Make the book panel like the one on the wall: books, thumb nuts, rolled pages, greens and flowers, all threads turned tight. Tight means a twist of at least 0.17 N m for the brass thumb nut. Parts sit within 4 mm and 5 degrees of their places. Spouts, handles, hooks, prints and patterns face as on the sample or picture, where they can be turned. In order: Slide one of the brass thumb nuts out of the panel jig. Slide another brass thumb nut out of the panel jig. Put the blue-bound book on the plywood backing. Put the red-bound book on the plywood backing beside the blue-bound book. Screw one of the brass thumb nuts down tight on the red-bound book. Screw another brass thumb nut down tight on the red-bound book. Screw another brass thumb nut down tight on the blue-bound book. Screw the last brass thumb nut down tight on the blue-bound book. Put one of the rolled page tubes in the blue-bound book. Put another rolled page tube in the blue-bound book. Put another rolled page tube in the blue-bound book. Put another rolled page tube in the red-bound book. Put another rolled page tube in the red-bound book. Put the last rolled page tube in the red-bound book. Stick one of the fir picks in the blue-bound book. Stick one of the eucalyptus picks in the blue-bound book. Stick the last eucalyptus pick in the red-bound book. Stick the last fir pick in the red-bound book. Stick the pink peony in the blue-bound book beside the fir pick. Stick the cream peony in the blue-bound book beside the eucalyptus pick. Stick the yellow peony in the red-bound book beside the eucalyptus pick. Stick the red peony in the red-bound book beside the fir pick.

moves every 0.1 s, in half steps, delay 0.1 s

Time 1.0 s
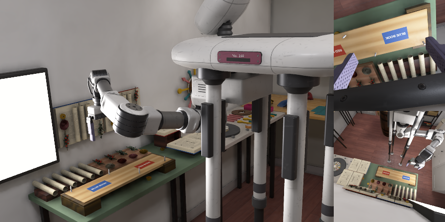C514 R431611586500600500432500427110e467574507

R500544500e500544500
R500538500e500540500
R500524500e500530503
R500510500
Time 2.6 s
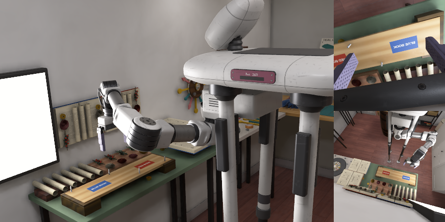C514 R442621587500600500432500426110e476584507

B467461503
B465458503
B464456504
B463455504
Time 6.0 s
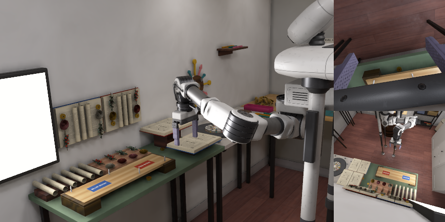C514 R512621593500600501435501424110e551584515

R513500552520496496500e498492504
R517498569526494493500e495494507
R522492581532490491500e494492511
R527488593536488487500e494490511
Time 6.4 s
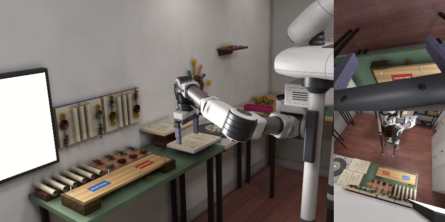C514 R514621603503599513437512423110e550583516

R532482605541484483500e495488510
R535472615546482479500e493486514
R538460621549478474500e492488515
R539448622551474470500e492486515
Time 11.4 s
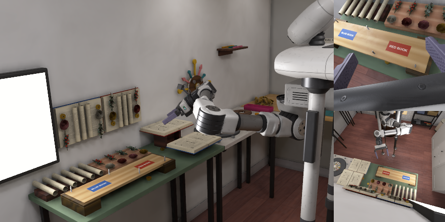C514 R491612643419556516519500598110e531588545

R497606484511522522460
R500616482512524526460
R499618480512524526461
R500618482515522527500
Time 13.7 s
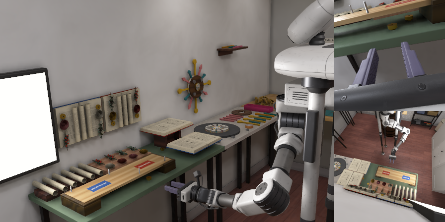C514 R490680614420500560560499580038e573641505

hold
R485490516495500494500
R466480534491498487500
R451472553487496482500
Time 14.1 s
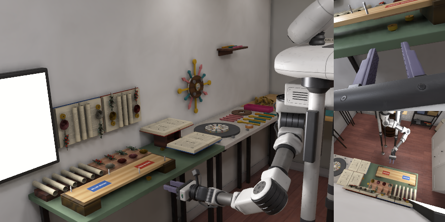C514 R487677617420505560560499580038e568638506

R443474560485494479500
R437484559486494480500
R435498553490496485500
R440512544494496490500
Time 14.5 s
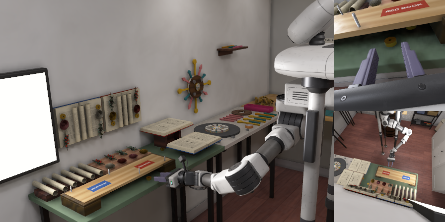C514 R477674627420519556557499582038e553628514

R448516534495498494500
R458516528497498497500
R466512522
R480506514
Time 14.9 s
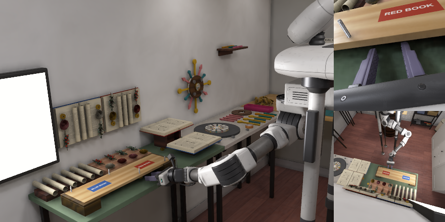C514 R467677634420524555556499583038e543625524

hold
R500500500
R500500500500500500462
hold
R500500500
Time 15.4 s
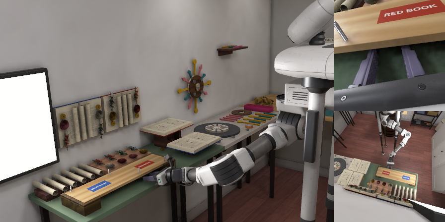C514 R465678635420524555556498583037e542626527

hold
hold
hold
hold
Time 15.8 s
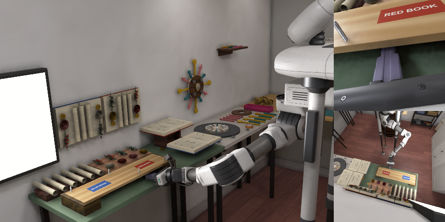C514 R465678635420524555556498583000e542626527

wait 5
R515496490500500500538
R531492478
R546492468504500505500
R551496461506502510500
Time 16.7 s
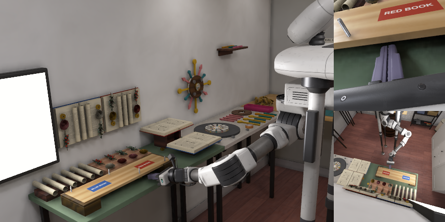C514 R469676633420523555556499583007e543625524

R553504460513504518500e569560449
R550506460515504524500e583580452
R545508467517504523500e583584465
R535508473514504520500
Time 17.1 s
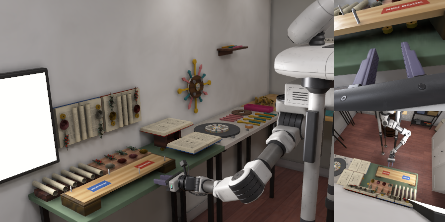C514 R480677624419506558558499582038e560639513

R520504486
hold
R500498500501500502500
hold
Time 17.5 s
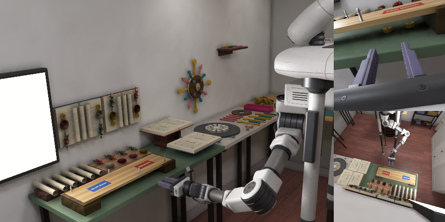C514 R483678622419500559559499581038e565644511

hold
R500500500
R500498500506500492500
R500496500523500478500
R497490500541498459500
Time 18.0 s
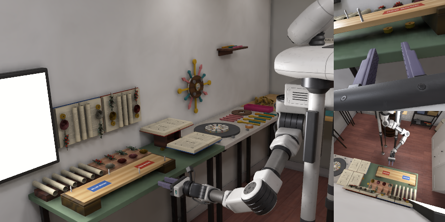C514 R483678622419500559559497581038e566644511

R496488498558496442500
R494484500568494431500
R496484498571490429500
R497484500571488429500
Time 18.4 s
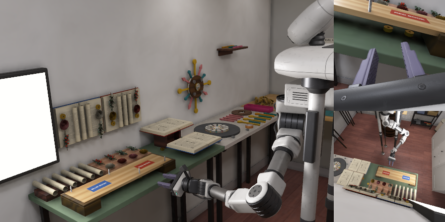C514 R482675621419508558547449572038e570646510

R496486498571484429500
R494486500569482430500
R491490502568478429500
R488492505568476429500
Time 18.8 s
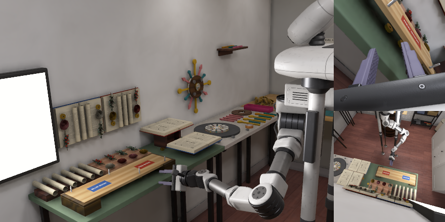C514 R481672621420519558505407537038e571647509

R488496508568474431500
R485500507568470431500
R484500509568468431500
R482500510565466431500
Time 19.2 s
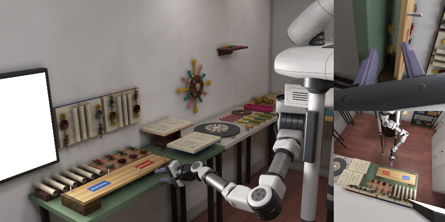C514 R478670623423532556452414482038e570652514

R484500512563464432500
R485498510562460434500e498548547
R484498509563456435500e502552554
R485498507554460443500e499548554
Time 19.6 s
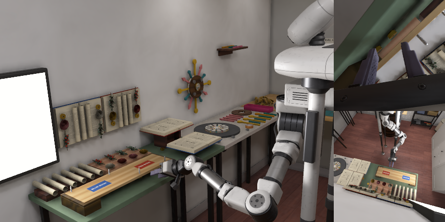C514 R475670624426541554432455442038e570659520

R488500508543468455500e498538547
R493498504526478472500e498524531
R497498503512490487500e500510516
hold
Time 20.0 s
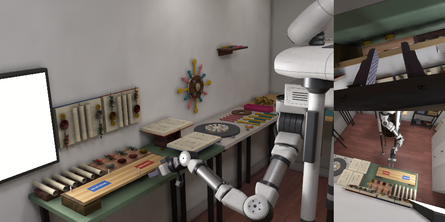C514 R472670625429548552440499420038e569667529

hold
hold
R492510507512502516500
R484520512523504530500
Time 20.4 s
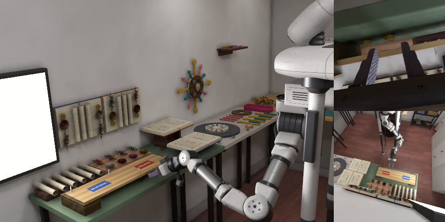C514 R472670625430549552441501419038e570667529

R477528517531506539500
R473526521528506539500
R468520527519504528500
R464514531510502515500
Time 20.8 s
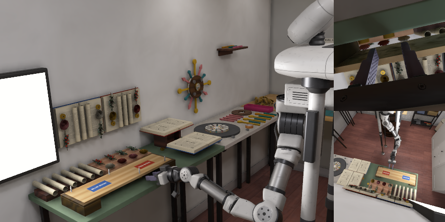C514 R468674628423522560438501421038e580676534

R462506533
R464504528
R468502525
R471502522
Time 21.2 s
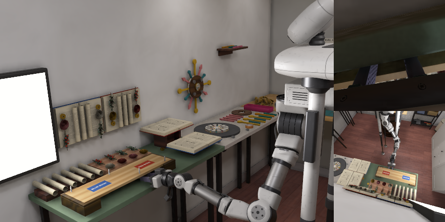C514 R461676634423514562438500422038e575677540

R473502521
R477502520500500500462
R486502512
hold
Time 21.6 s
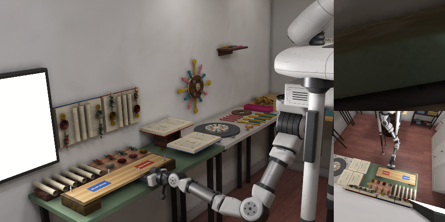C514 R455677639423514562438500422038e569675545

hold
R500500500
hold
hold
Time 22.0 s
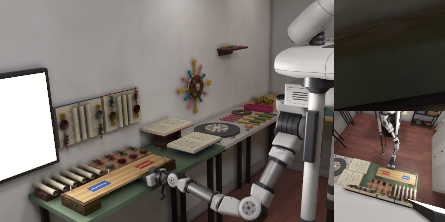C514 R455677639423514562438500422024e569675545

hold
R512498490
R526498481
R535496473
R539494469
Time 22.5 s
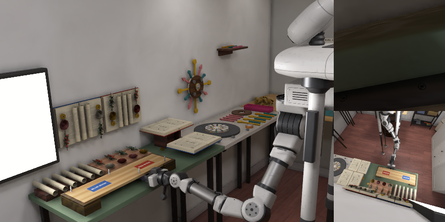C514 R458677636422514562438500422024e571676543

R550492460
R563490457
R574490473
R582492501500504500500
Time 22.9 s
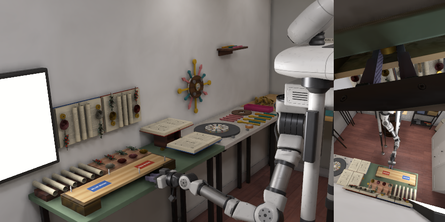C514 R468675628422514561438500422024e581678537

R586496545500508500500
R585500577500512500500
R586502600500512500500
R585502601500512500500
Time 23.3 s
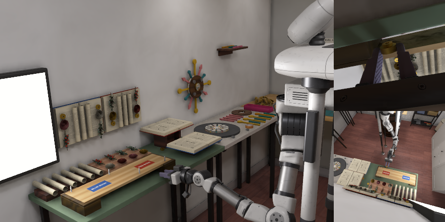C514 R485674638426514565434500425024e592683538

R585500601500512500500
R585500599500512500500
R583500597500512500500
R578500594502512499500
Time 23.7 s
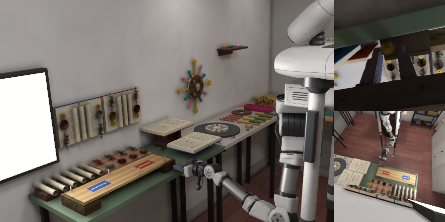C514 R502674658431514571428500430024e598688549

R556504586500512500500
R532510578500512500500
R513514555500510500500e498508541
R505514533500506500500
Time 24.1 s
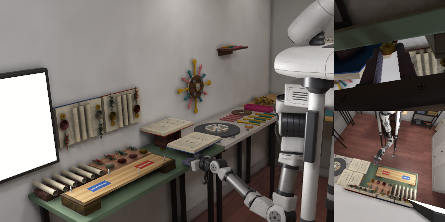C514 R511676675437514576423500436024e600691559

R500508513500504500500
R501504504
hold
hold
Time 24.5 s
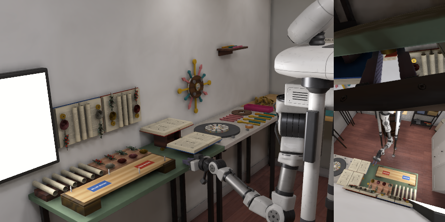C514 R512677678439513578421500438024e600692562

R499504498499498498512
hold
hold
hold
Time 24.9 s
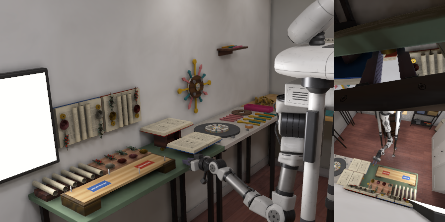C514 R512677678438514578422500438025e600692562

R500500500500500500500
hold
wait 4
R511496482
R521492463500500500503
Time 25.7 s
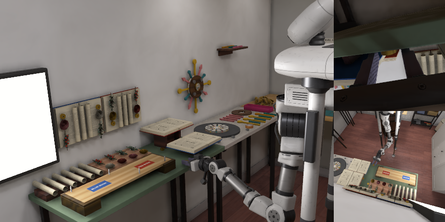C514 R512677678438514577422500438036e600692562

R510488438496498495500
R487486424489494491500
R457484410484490485500e482484458
R436482404480488483500e474486472
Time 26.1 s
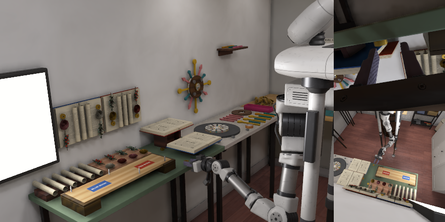C514 R513675668438518576423500436039e599689551

R418482407480488483500
R409484415480488483500
R401488422483488483500
R403486427484488485500e419462477
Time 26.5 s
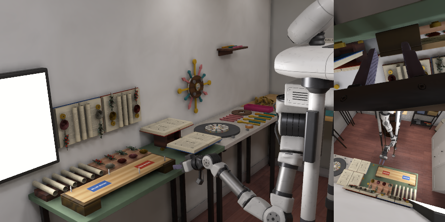C514 R498672649435535567428501430039e591686547

R418488439487490488500
R438490453489492491500
R468496475
hold
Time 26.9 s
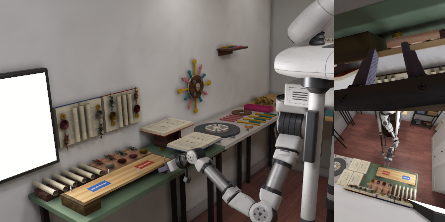C514 R481670636435548559433500426039e576678542

R499500498
hold
hold
R492512507513502515500
R482522513526504528500
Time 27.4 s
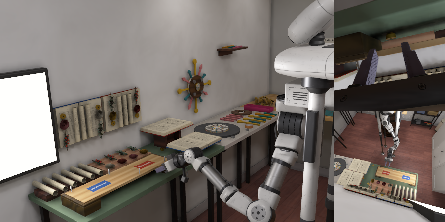C514 R481669635435548559433500425039e576678542

R473530521534504537500
R468526525534504537500
R467522529525502526500
R464514531515502514500
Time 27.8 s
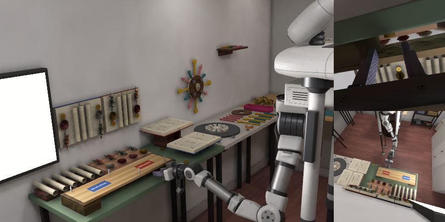C514 R476674639429521567432500427039e586684545

R465506536
R465504533
R469502529
R474504525
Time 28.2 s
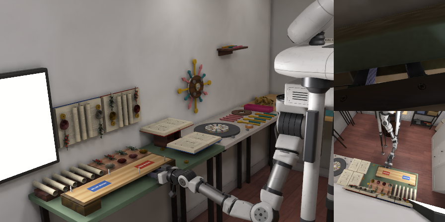C514 R469676645428512569431500428039e580682548

R476502524
R479502521500498500461
R486500515
hold
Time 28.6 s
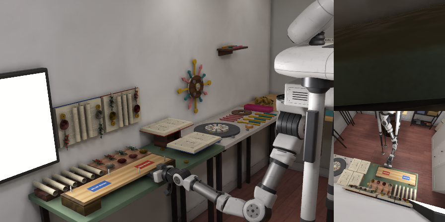C514 R464677650428512568431501428039e574681552

hold
hold
hold
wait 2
R511500488
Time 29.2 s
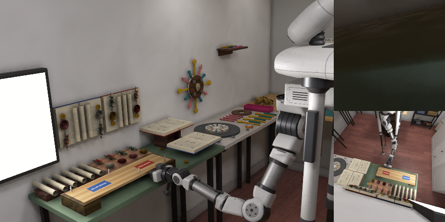C514 R463677651428512568432500427024e574681554

R521498479
R528498471
R532496470
R541494462
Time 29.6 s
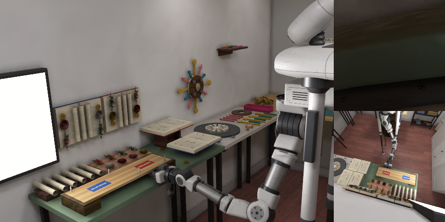C514 R467677646428512568432500427024e578683551

R550492454e549504455
R559492449e555502447
R563492454500502500500e559500452
R569494491500504500500
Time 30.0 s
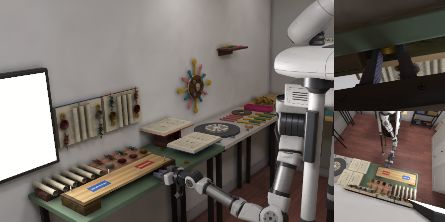C514 R478675637427512568432500427024e588684544

R574496531
R578500570500504500500
R577500584500506500500
R575500591500506500500
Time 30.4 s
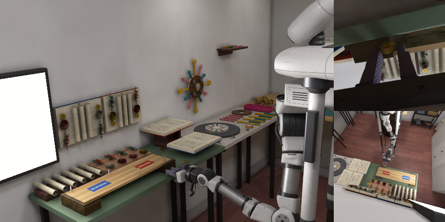C514 R492674645429512569430500428024e600688546

R571500589500506500500
R553504583500506500500e520516557
R533508572
R513514549500504500500
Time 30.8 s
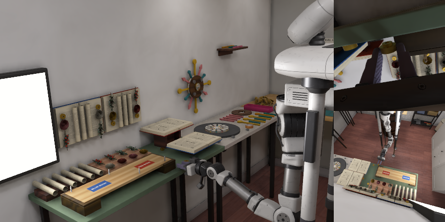C514 R504674662432512572427500431024e606691556

R505516527
R499510508
R500504503
hold
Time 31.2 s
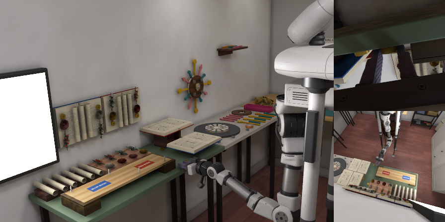C514 R505676667433511573426500432024e606693561

hold
R500502500499500498512
hold
hold
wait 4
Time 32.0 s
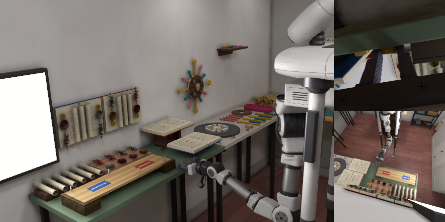C514 R505676667433512573426500432024e606693561

hold
hold
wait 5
R513498484
R528492471495502504500
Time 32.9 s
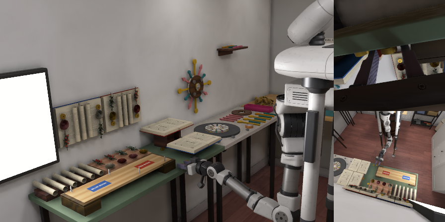C514 R505677667433512573426500432036e606693561

R536480472477504522500
R537466484456508541500e491490462
R536456498436514560500e476490476
R531452502425518570540e460490484
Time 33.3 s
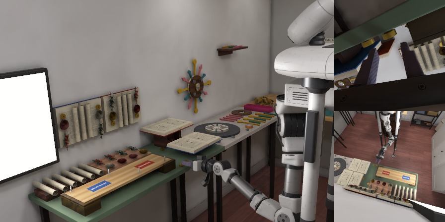C514 R512672663433515573427473438036e606691552

R528454511419520572540
R523460512417520572540
R520466514417522572540e428482499
R516474515417524569540e418476499
